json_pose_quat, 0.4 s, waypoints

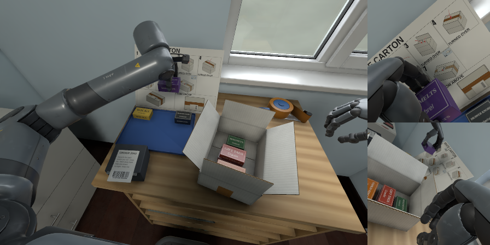R 433 -343 242, 11 15 -98, 54 82 18, 14, tips 17 32 123, 25 61 125, 6 62 124, -14 62 121. L 629 144 218, 3 0 -100, -100 -2 -3, 50, tips 17 -15 124, 27 -82 125, 6 -82 124, -16 -82 121. Base. Camera 128 13 559, 66 11 -74, 16 -99 0
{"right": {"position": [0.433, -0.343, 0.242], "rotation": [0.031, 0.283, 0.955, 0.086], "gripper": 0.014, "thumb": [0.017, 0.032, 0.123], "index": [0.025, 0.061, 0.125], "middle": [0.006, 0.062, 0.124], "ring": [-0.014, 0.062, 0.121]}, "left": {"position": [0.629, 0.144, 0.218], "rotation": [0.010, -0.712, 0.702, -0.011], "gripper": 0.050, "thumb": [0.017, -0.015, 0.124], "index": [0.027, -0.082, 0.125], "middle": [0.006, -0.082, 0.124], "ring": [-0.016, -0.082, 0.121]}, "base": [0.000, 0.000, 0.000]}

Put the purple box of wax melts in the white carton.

{"right": {"position": [0.434, -0.343, 0.242], "thumb": [0.017, 0.031, 0.124], "middle": [0.006, 0.062, 0.125]}, "left": {"position": [0.549, 0.013, 0.238], "rotation": [0.009, -0.670, 0.743, -0.009], "gripper": 0.036, "thumb": [0.019, -0.041, 0.118], "index": [0.025, -0.064, 0.123], "middle": [0.006, -0.077, 0.123], "ring": [-0.016, -0.078, 0.121]}}
